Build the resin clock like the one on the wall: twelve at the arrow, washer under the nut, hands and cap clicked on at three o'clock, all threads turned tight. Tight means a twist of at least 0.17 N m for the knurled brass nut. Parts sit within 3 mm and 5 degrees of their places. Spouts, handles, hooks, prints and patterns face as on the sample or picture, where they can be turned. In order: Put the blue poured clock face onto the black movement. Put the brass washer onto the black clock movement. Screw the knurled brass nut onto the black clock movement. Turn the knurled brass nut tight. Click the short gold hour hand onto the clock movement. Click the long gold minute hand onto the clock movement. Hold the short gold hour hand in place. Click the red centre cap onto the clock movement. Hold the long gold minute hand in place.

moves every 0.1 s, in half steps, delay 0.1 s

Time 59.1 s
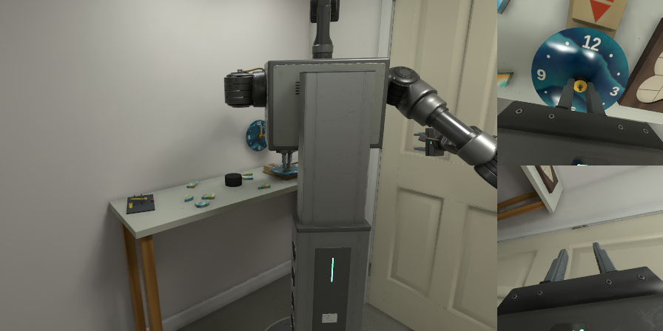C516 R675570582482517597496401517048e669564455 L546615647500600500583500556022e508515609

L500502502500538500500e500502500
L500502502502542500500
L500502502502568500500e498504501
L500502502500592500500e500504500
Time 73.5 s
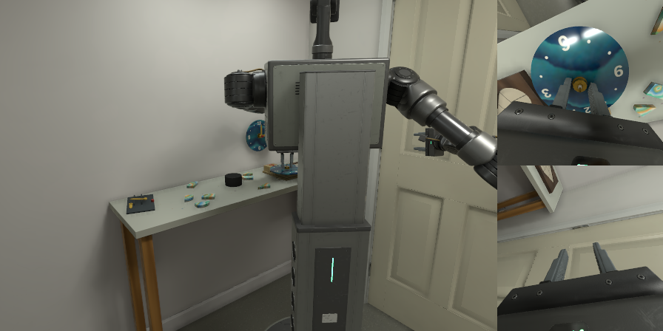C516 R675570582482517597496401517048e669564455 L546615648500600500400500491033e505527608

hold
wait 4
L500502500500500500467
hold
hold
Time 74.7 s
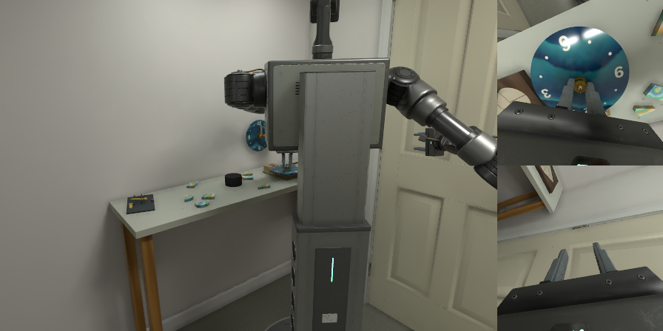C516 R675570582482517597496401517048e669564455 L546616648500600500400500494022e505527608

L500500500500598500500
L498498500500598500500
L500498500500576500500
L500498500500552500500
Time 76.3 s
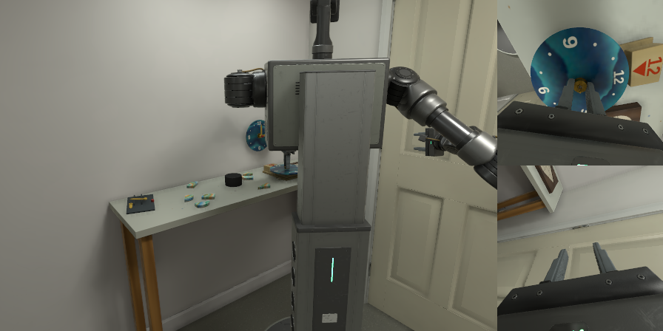C516 R675570582482517597496401517048e669564455 L546616648500600499495501600022e508516609

L500498500502618500500e501492502
L500498500502606500500e498500501
L500498500500576500500
L500498500500552500500
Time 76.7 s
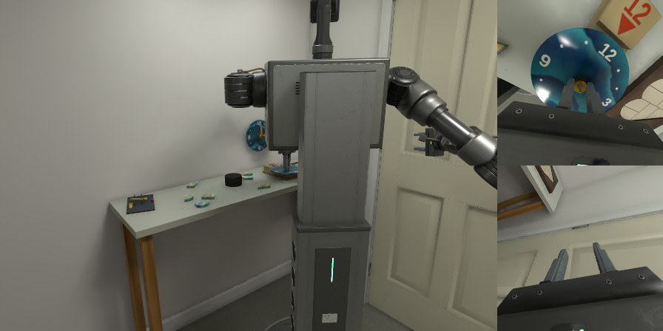C516 R675570582482517597496401517048e669564455 L546616647500600500558500581022e508515609

L500498500500542500500e498502500
L500498500500540500500
L500498500500540500500
L500498500500554500500e502496500
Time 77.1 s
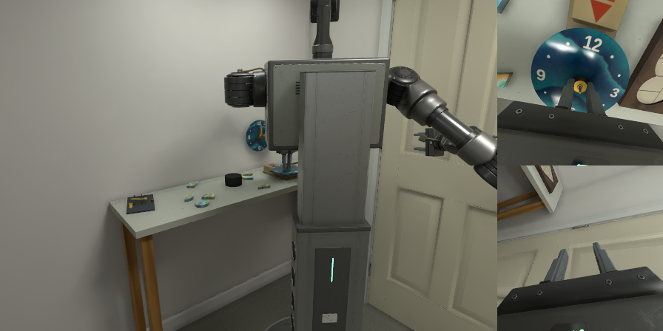C516 R675570582482517597496401517048e669564455 L546616647500600499584500555022e508515609

L500498500502582500500e496502501
L500498500502592500500
L500498500500574500500e498502500
L500498500500552500500
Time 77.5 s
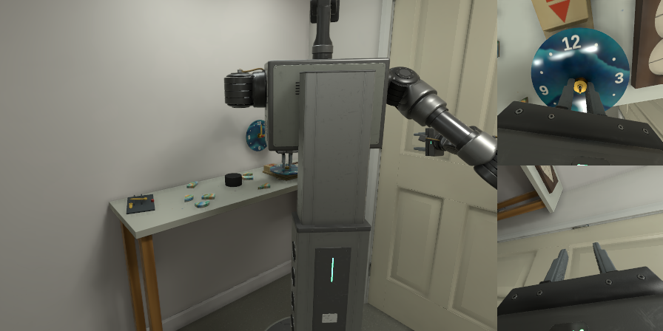C516 R675570582482517597496401517048e669564455 L546616647500600500599500511022e508515609

L500498500500542500500
L500498500500540500500
L500498500500538500500e498502500
L500498500500552500500
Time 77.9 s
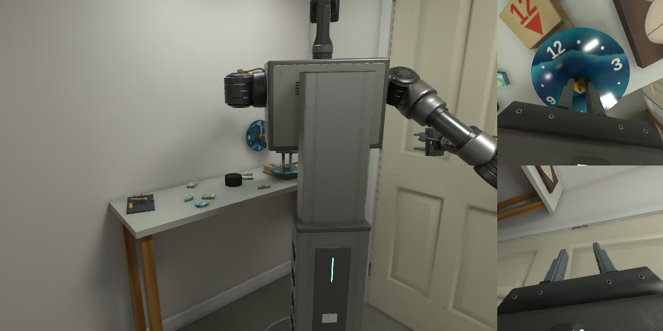C516 R675570582482517597496401517048e669564455 L546616647500600500597500475022e508515609

L500498500500582500500e498500500
L500498500500594500500e498502500
L500498500500574500500
L500498500500552500500
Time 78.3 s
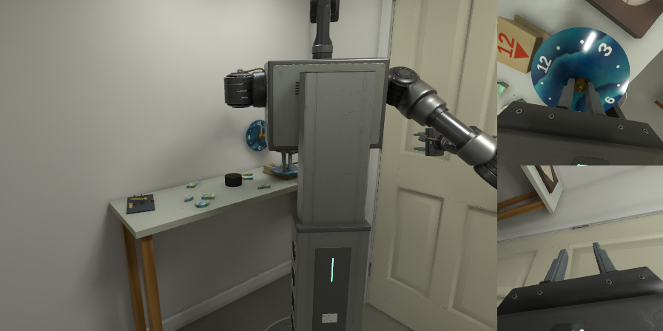C516 R675570582482517597496401517048e669564455 L546616647500600500575500434022e508515609

L502498500500542500500e500502500
L502498500500540500500
L500498500500540500500
L500498500500554500500e500496498
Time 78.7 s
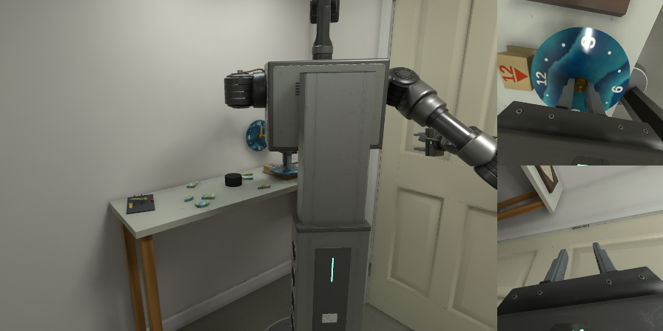C516 R675570582482517597496401517048e670564455 L546616647500600500550500413022e508516609

L500498500500582500500e498502500
L500498500500604500500e498500500
L500498500500616500500e498498500
L500498500500612500500e498500500
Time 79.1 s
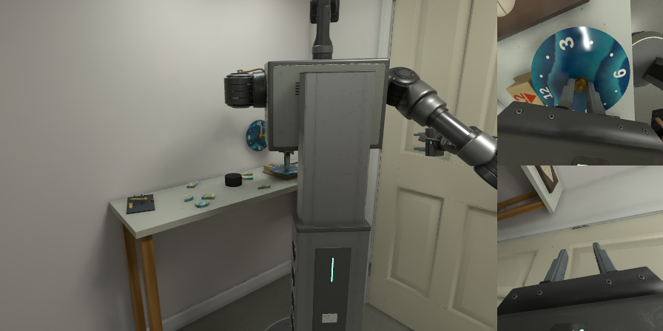C516 R675570582482517597496401517048e670564455 L546616648500600500490500401022e508515609

L500498500500598500500
L500498500500570500500
L500498500500538500500
hold
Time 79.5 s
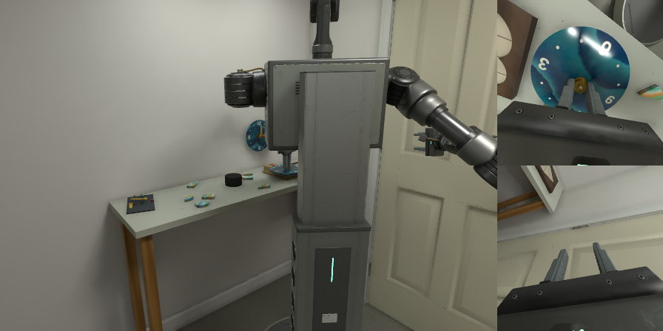C516 R675570582482517597496401517048e669564455 L546616648500600500435500424022e509514609

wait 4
L500496500
hold
hold
hold
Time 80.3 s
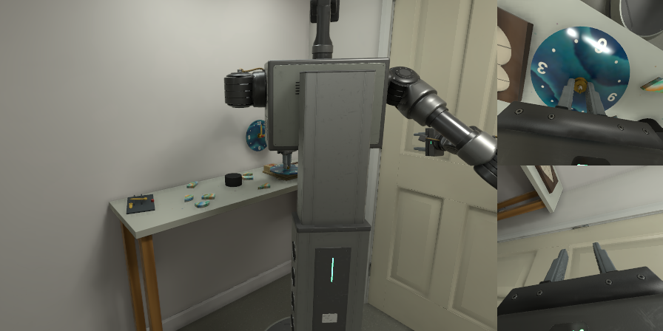C516 R675570582482517597496401517048e669564455 L546616648500600500433500425022e509514609

L498496500500500500511
hold
hold
hold
L500502500500486500500
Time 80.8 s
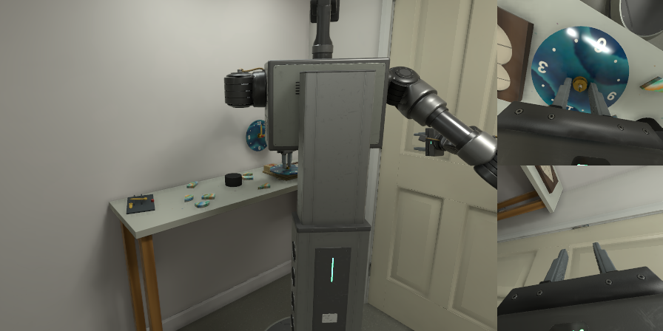C516 R675570582482517597496401517048e669564455 L546615648500600500433500425033e509513609

L500502500500458500500
L500500500500426498500
L500500500500402498500
L500500498500388500500
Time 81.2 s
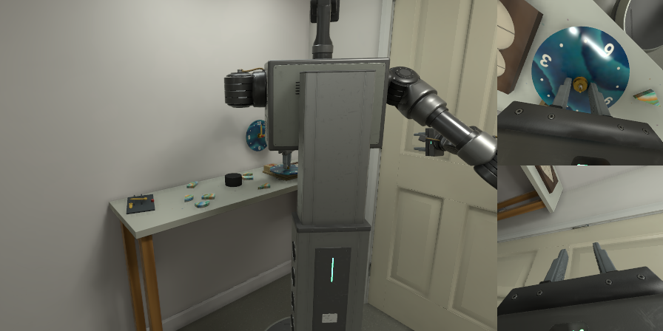C516 R675570582482517597496401517048e669564455 L546615648500600500456500410033e508515609

L500500500500380500500
L500500500500380500500
L498500500500380500500
L500500498500380500500
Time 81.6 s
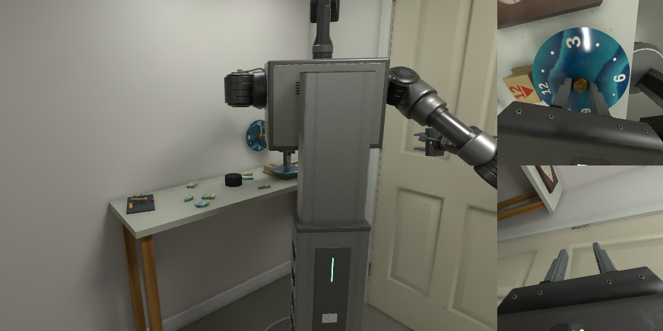C516 R675570582482517597496401517048e669564455 L546615648500600500543500410033e506522608

L500500500500382500500e500510498
L500500500500380500500e499500498
L500500500500380500500e502496500
L500500500500380500500e502498500
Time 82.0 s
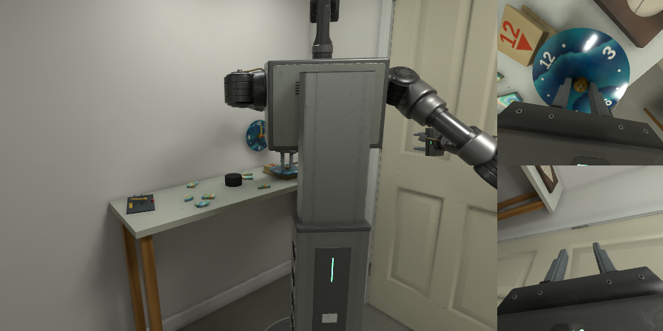C516 R675570582482517597496401517048e669564455 L546615648500600500592500461033e506523608

L500498500500380500500e502500500
L500500500500380500500e499502498
L498500500500380500500e498500500
L500500500500380500500e502500500
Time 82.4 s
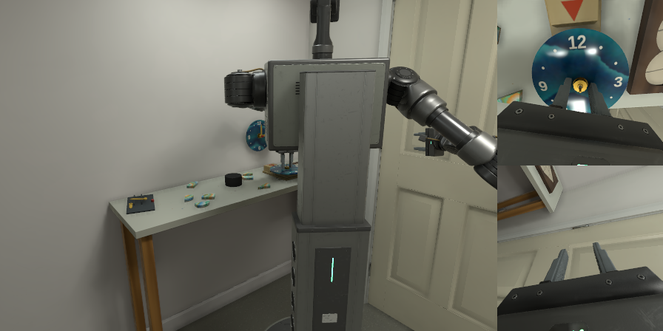C516 R675570582482517597496401517048e669564455 L546615648500600500591500542033e506523608

L500498500500380500500e500500500
L500500500500380500500e502502500
L500500500500380500500e499500498
L500500500500380500500e499500498
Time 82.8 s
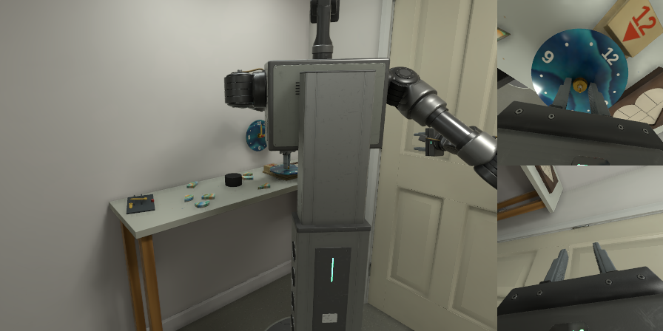C516 R675570582482517597496401517048e669564455 L546615648500600500529500596033e506524608

L500500500500380500500e499500498
L500500500500380500500e499502498
L500500500500382500500e499500498
L500500498500388500500e500500500
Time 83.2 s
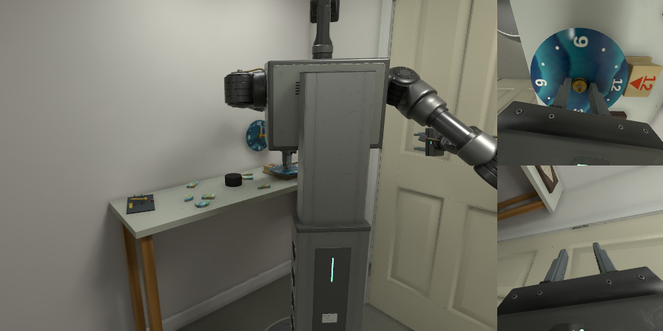C516 R675570582482517597496401517048e669564455 L546615648500600500449500586033e506524608

L499500498500402500500e500500502
L500500500500428500500
L500500502500464500500
L500500500500488500500
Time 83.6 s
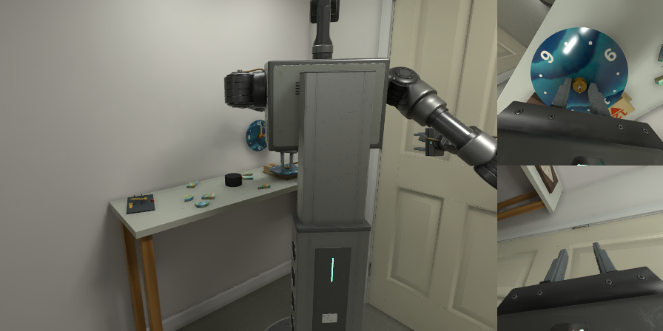C516 R675570582482517597496401517048e669564455 L546615648500600500406500535033e506524608

hold
hold
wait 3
L500502500
hold
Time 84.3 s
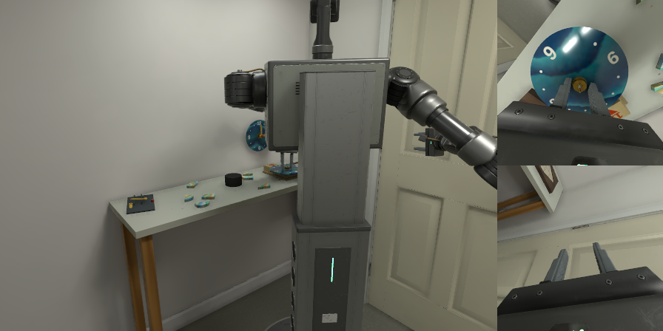C516 R675570582482517597496401517048e669564455 L546615648500600500405500530033e506524608

hold
hold
L500500498500500500467
hold
L498500500
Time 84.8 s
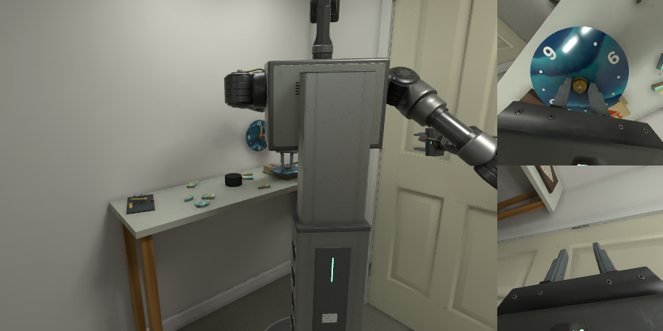C516 R675570582482517597496401517048e669564455 L546616648500600500405500530033e506525608

hold
L498500500500512500500
L500500500500540500500
L500500500500570500500
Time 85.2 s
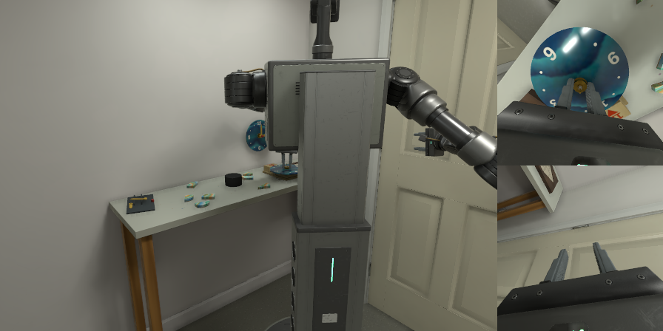C516 R675570582482517597496401517048e669564455 L546616647500600500405500533023e506525608

L500500500500592500500
L500500500500592500500e502474500
L500500500500572500500
L500500500500548500500
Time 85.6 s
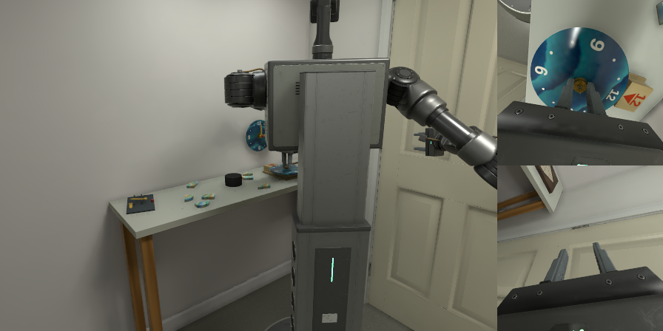C516 R675570582482517597496401517048e669564455 L546616647500600500437500578023e506521608

L500500500500538500500
L500498500500536500500
L500498500500538500500
L500498500500536500500
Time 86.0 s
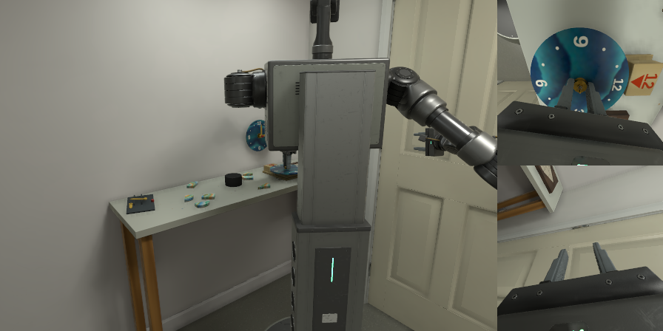C516 R675570582482517597496401517048e669564455 L546616647500600500464500593023e507519609

L500498500500536500500
L500498500500536500500
L500498500500538500500
L500498500500538500500
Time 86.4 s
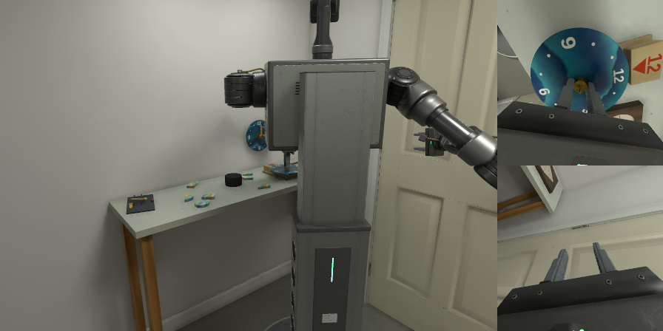C516 R675570582482517597496401517048e669564455 L546616647500600500489500599023e507517609

L500498500500536500500
L500498500500548500500
L500498500500576500500e502490499
L500498500500600500500e502496500
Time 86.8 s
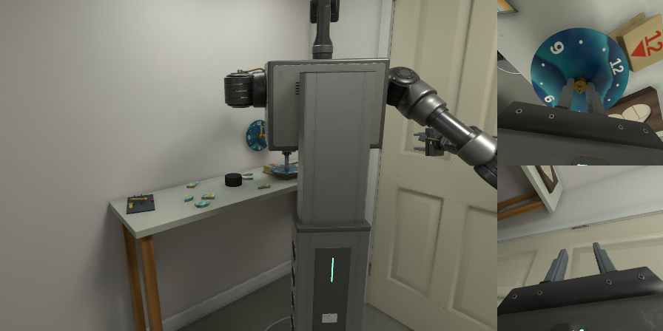C516 R675570582482517597496401517048e669564455 L546616648500600500518500598023e508516609

L500498500500610500500e500500500
L500498500500598500500e500502500
L500498500500572500500
L500498500500550500500
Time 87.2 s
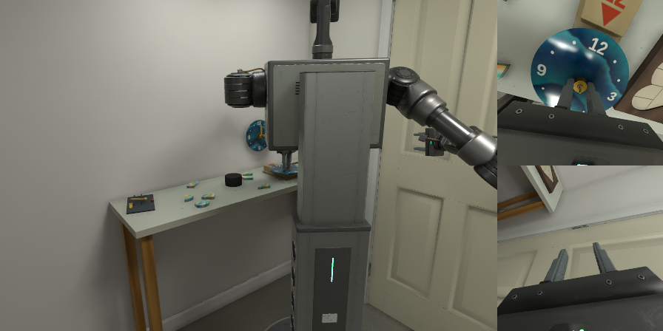C516 R675570582482517597496401517048e669564455 L546616648500600499581500559023e508515609

L500498500502538500500
L500498500502536500500e498500501
L500498500500536500500
L500498500500550500500e496508501
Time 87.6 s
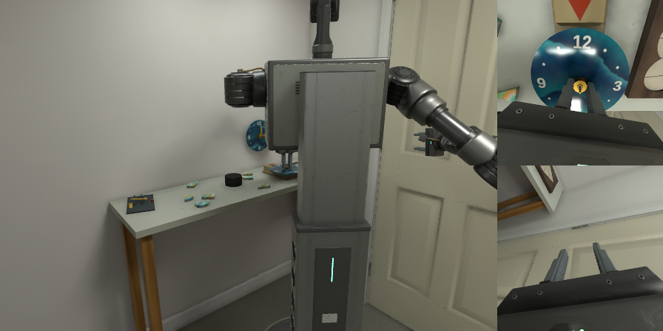C516 R675570582482517597496401517048e669564455 L546616648500600500593500537023e508515609

L500498500500578500500
L500498500500600500500e500498500
L500498500500610500500e501500502
L500498500500598500500e496506499
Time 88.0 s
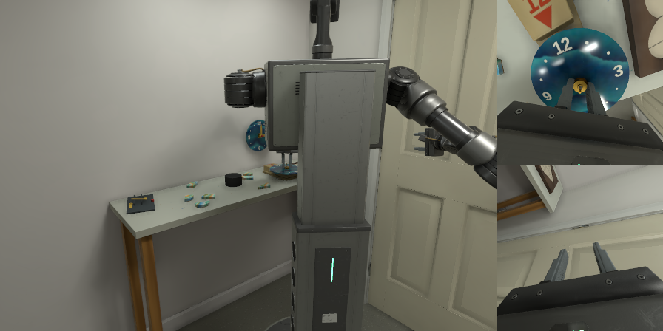C516 R675570582482517597496401517048e669564455 L546616648500600500599500489023e508515609

L500498500500570500500
L500498500500548500500
L500498500500540500500
L500498500502538500500e498500501
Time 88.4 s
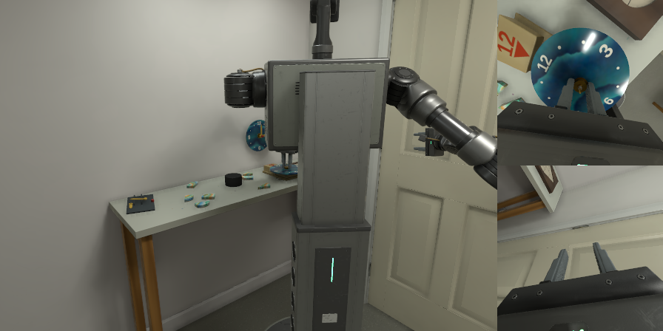C516 R675570582482517597496401517048e669564455 L546616648500600499579500439023e508515609

L500498500502538500500
L500498500500536500500
L500498500500536500500e500500500
L500498500500536500500
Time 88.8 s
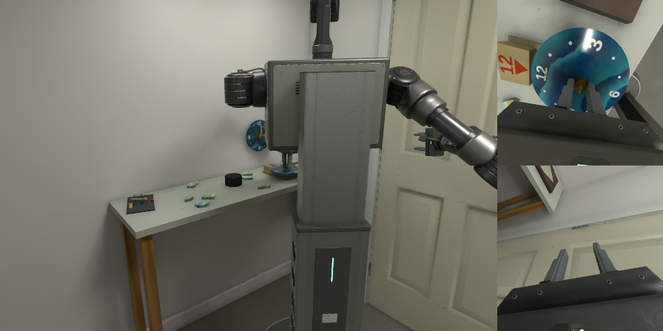C516 R675570582482517597496401517048e669564455 L546616648500600500561500421023e508515609

L500498500500536500500e498506501
L500498500500538500500
L500498500500538500500
L500500500500490500500
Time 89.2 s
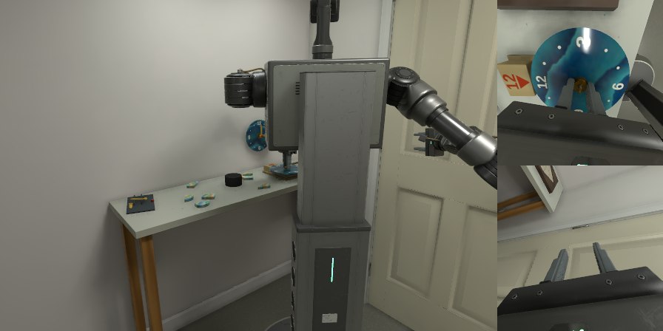C516 R675570582482517597496401517048e669564455 L546616648500600500535500406023e508515609

hold
hold
hold
hold
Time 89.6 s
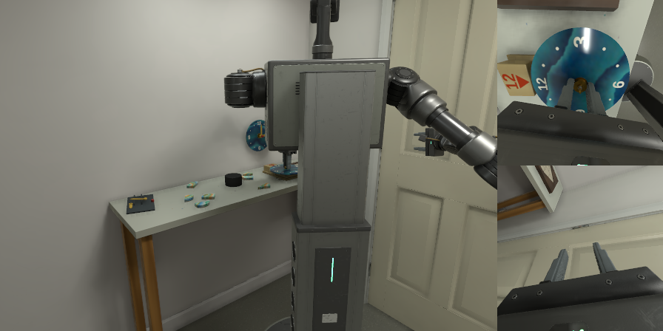C516 R675570582482517597496401517048e669564455 L546616648500600499543499409023e508516609

L500500500500508500500
L500500500500516500500
L498500500502518500500
L498500500502516500500
L500500500500510500500
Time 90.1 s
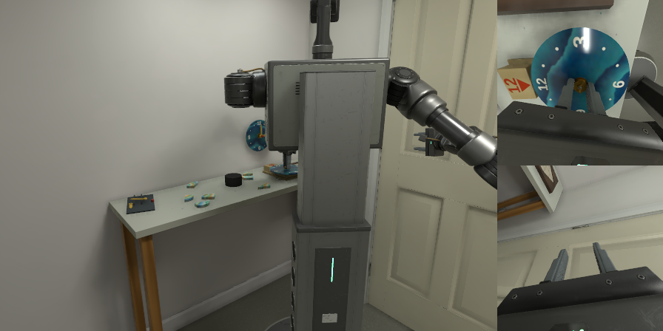C516 R675570582482517597496401517048e669564455 L546616648500600500535500406023e508515609

hold
hold
L500500500500510500500
L500500500500518500500e500502500
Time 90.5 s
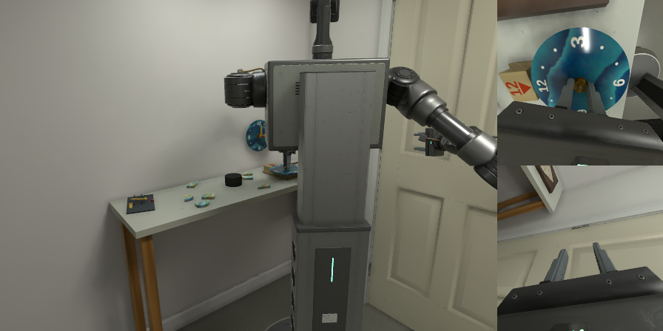C516 R675570582482517597496401517048e669564455 L546616648500600499531499405023e508515609

L500500500502520500500
L500500500502516500500e496506501
L500500500500510500500
hold
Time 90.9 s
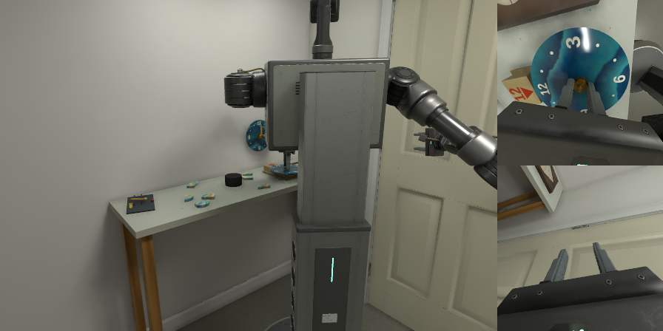C516 R675570582482517597496401517048e669564455 L546616647500600500519500402023e508516609

hold
L500500500500510500500
L500500500502518500500
L500500500502520500500
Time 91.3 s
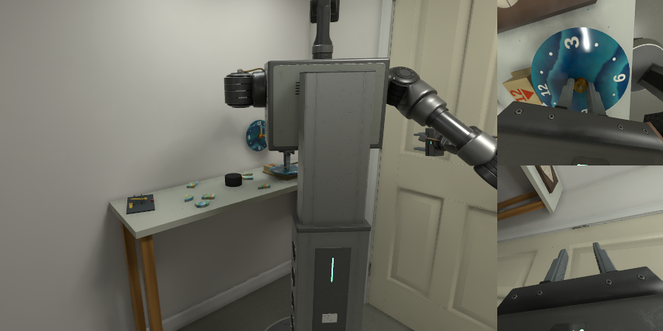C516 R675570582482517597496401517048e669564455 L546616648500600499517499401023e508516609

L500500500500516500500
L500500500500510500500
L500500500500506500500
hold
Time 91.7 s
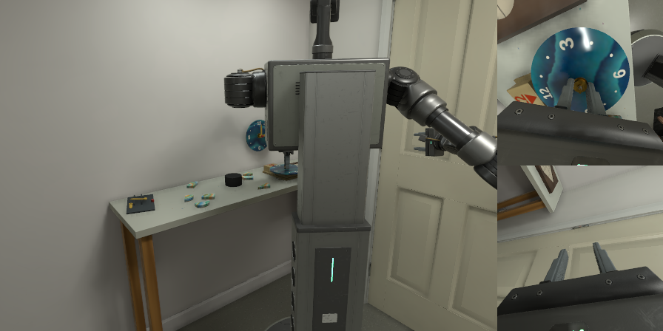C516 R675570582482517597496401517048e669564455 L546616647500600500506500400023e508515609

hold
L500500500500496500500
L500500500500492500500
hold
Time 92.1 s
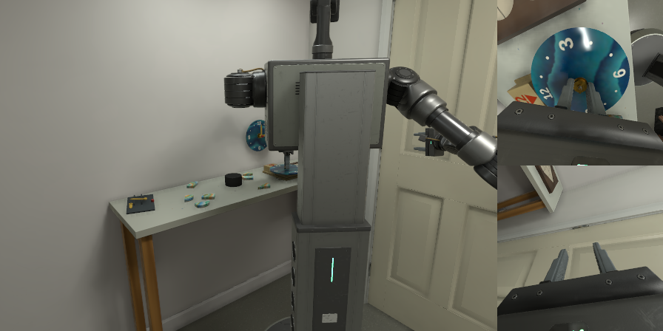C516 R675570582482517597496401517048e669564455 L546616648500600499507499400023e508515609

hold
L500500500500500500510
hold
hold
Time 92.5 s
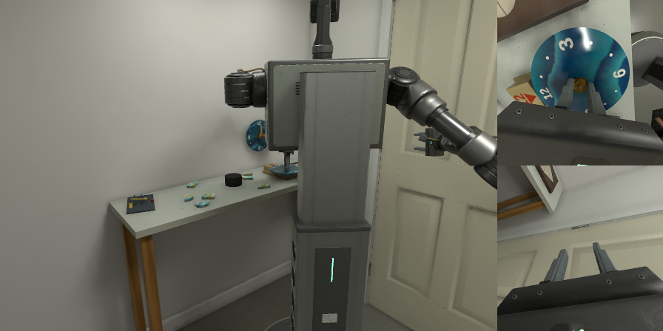C516 R675570582482517597496401517048e669564455 L546616648500600499509499400029e508515609

hold
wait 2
L498478500
L495456497500496500497
L470442487500480500500
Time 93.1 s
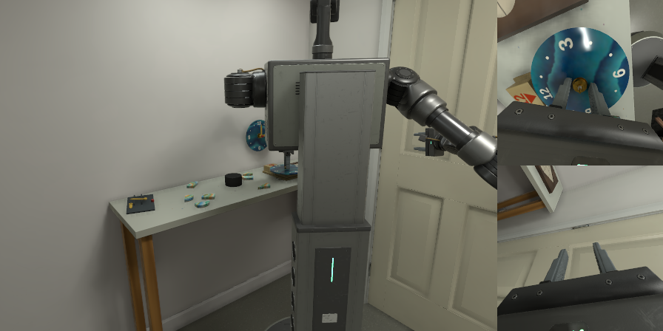C516 R675570582482517597496401517048e669564455 L546615647500600499509499400033e508514609

L440446469500462500500
L412464456500450500500
L396486448500444500500
L390498444500442500500
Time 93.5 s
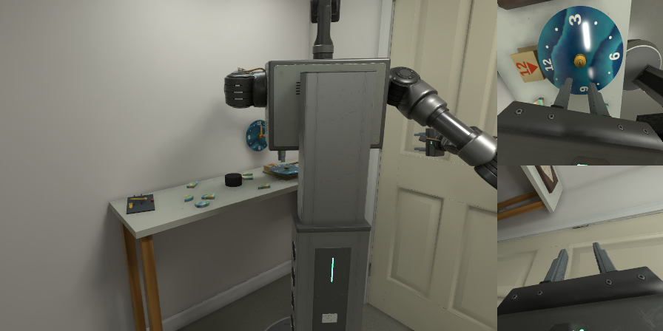C516 R675570582482517597496401517048e669564455 L536605642500600500531500405030e492506610

L392500445500442500500
L395500443498442500500
L393500443498440500500
L390500444498442500500
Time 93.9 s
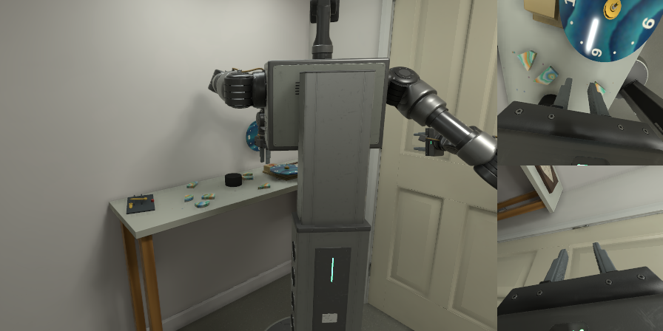C516 R675570582482517597496401517048e669564455 L514604631500600500566500425030e466506606

L390500444500442500500
L391500442500442500500
L393500443500442500500
L393500443498440500500e404498431
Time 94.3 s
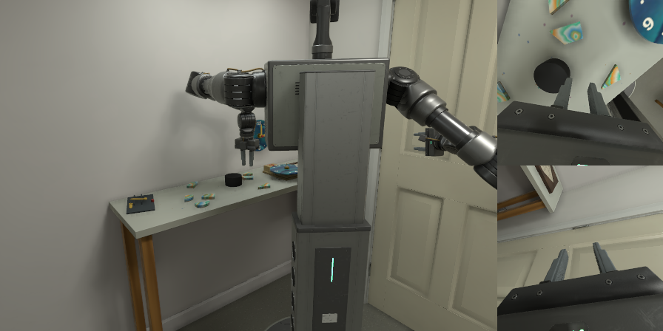C516 R675570582482517597496401517048e669564455 L492604619500600501590500457030e443508596

L392502445498440500500
L394500445498442500500
L392500445500444502500
L392500445500444502500
